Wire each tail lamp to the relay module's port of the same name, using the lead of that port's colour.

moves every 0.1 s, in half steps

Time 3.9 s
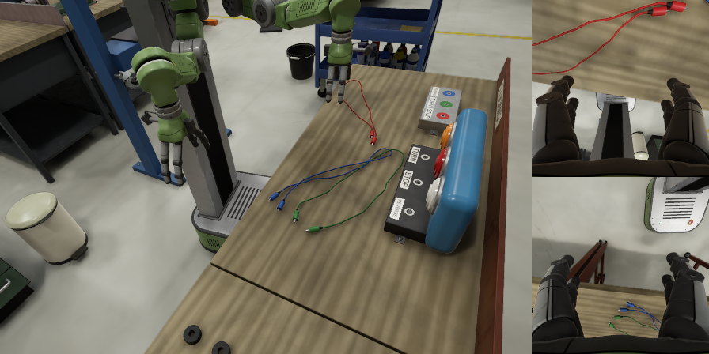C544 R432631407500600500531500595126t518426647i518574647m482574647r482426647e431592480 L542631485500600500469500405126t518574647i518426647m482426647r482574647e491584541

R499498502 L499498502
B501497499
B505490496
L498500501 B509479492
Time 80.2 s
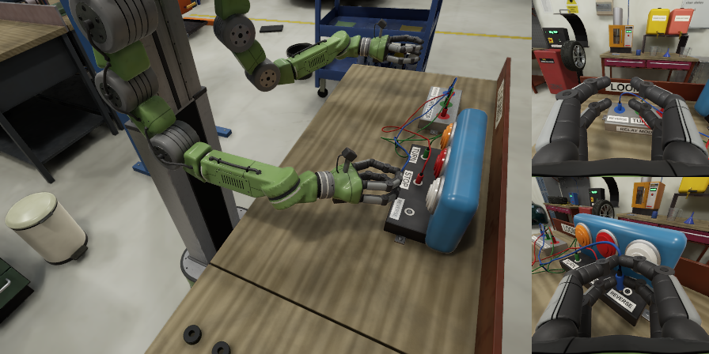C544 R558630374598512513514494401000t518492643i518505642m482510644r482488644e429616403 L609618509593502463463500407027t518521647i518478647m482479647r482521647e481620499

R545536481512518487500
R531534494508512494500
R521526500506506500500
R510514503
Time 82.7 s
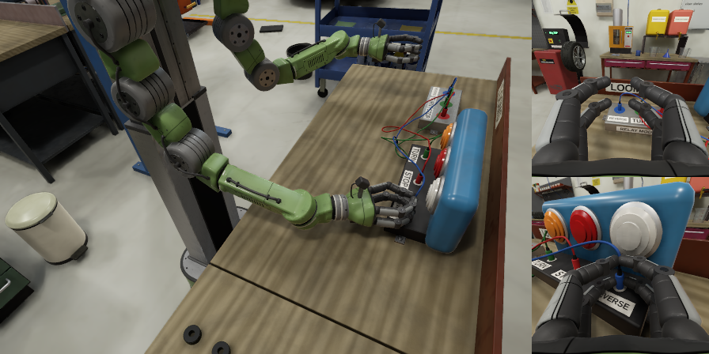C544 R566645371600505504504499400000t518492643i518505642m482510644r482488644e438620400 L608617510593501463463500407027t518521647i518478647m482479647r482521647e481620499

hold
hold
R496528499t501523486i500469479m500462475r500539475
R496518499501500504500t501522487i500470480m500464476r500538476
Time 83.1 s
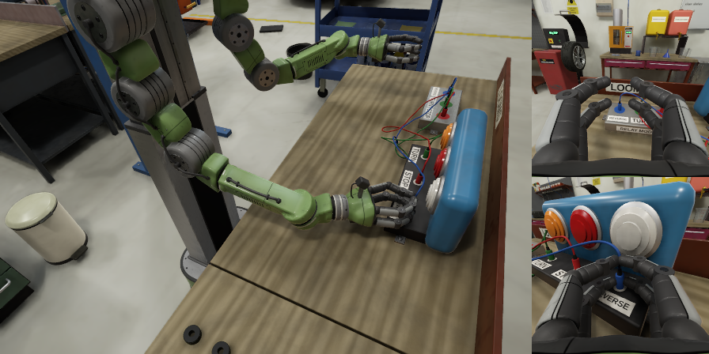C544 R566645371600505504504499400000t518492643i518505642m482510644r482488644e438620400 L608617510593501463463500407027t518521647i518478647m482479647r482521647e481620499

R498508499502500499500t501521488i500471481m500464477r500537477
R498500499502500494500i500472482m500465478r500536478
R500496500500500494500t501520489i500473483m500466479r500535479
R500494500t501519489i500474484m500467480r500534480
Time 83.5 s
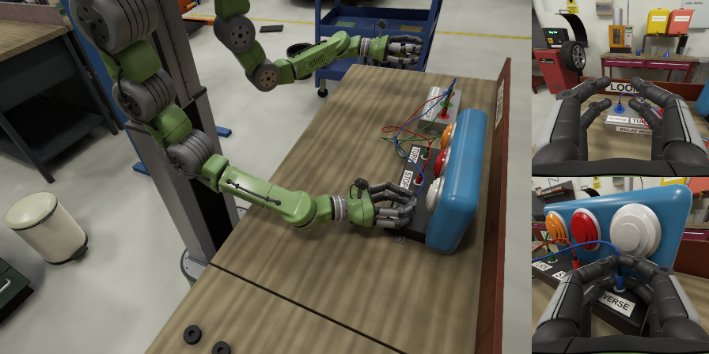C544 R566645370600502504504499400000t518492644i518505642m482510644r482487644e437620400 L609618509593501463463500407027t518521647i518478647m482479647r482521647e481620499

Rt501518490i500475485m500468482r500533482
R500494500i500476485m500469482
Rt501517491i500477487m500470484r500531484
Rt501516491i500478487m500471484r500530484
Rt501516492i500479488m500472485r500529485
R502496501t501509495i500487493m500480490r500522490
R502498501t501497500i500503500m500497498r500505498
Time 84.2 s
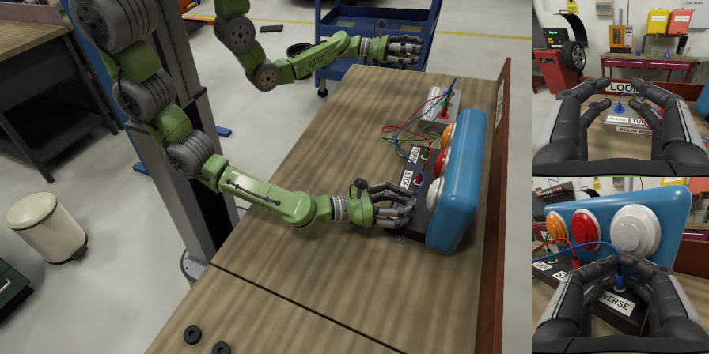C544 R566645371600502504504499400000t518492644i518505643m482510645r482487645e437620400 L609618509593501463463500407027t518521647i518478647m482479647r482521647e481620499

Rt501488502i500515503m500509501r500493501
R498498499t500487503i500517504m500511502r500491502
R486496498i500516504m500511502r500491502
R471494498t500496501i500507502m500506501r500495501
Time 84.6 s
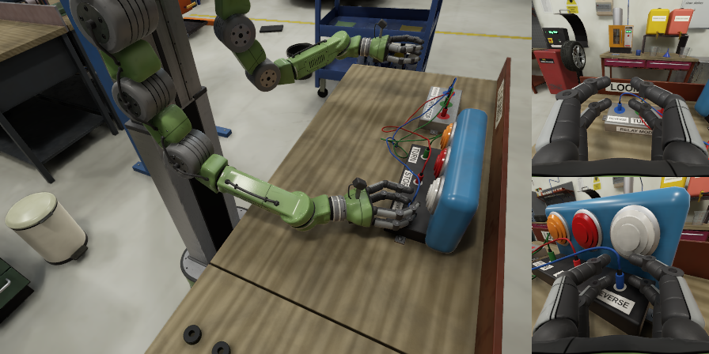C544 R565645370600502504504499400027t518479647i518521647m482521647r482479647e437620400 L609618509593501463463500407027t518521647i518478647m482479647r482521647e481620499

R467492499i500502500m500502500r500499500
R467486499i500499500m500499500
R459480497m500499500
R449474496
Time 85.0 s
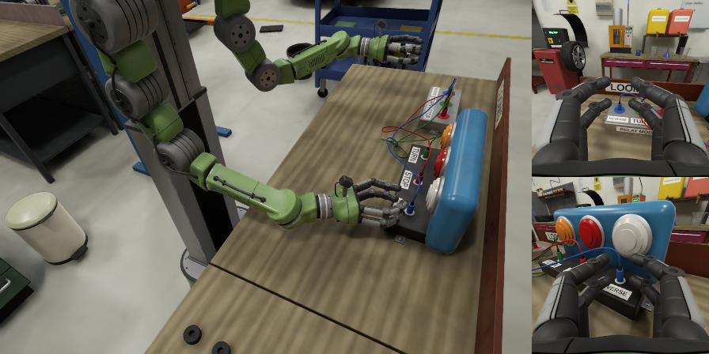C544 R557642370600502504504499400027t519479647i518521647m482521647r482478647e430621403 L609618509593501463463500407027t518521647i518478647m482479647r482521647e481620499

R445466497
R445460497
R451462499
R457464498
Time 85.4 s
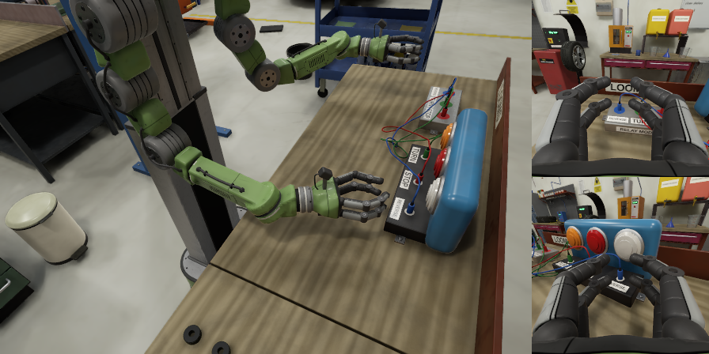C544 R546634370600502504504499400027t519479647i518521647m482521647r482478647e421620409 L609618509593501463463500407027t518521647i518478647m482479647r482521647e481620499

R469474498
R482484497
R492490500
hold
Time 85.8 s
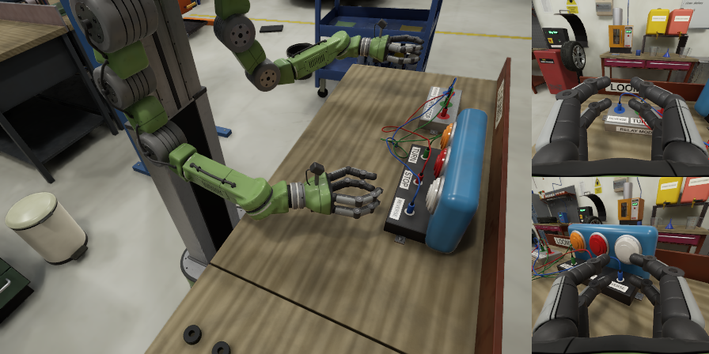C544 R543631370600502504504499400027t519479647i518521647m482521647r482478647e417619411 L609618509593501463463500407027t518521647i518478647m482479647r482521647e481620499

hold
hold
hold
hold
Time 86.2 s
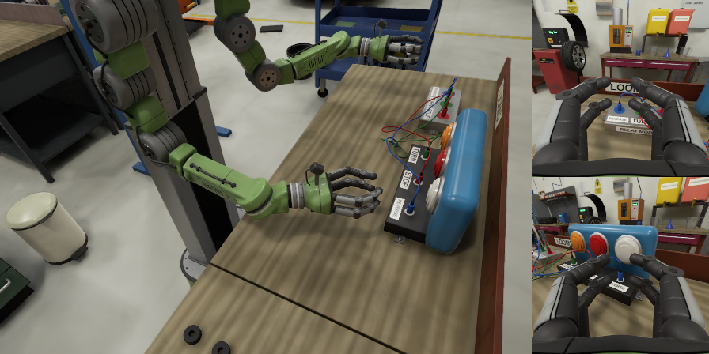C544 R543631370600502504504499400027t519479647i518521647m482521647r482478647e417619411 L609618509593501463463500407027t518521647i518478647m482479647r482521647e481620499

hold
hold
hold
hold
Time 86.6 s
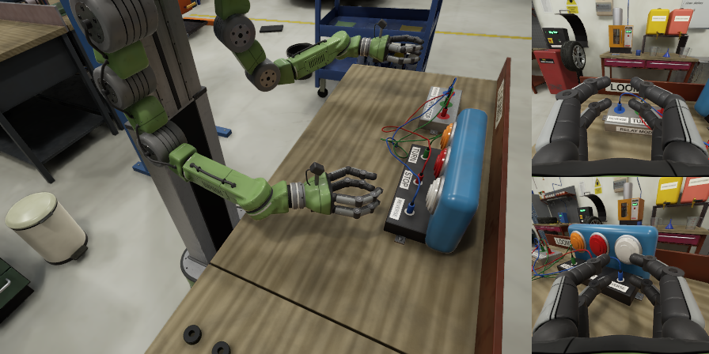C544 R543631370600502504504499400027t519479647i518521647m482521647r482478647e417619411 L609618509593501463463500407027t518521647i518478647m482479647r482521647e481620499

done
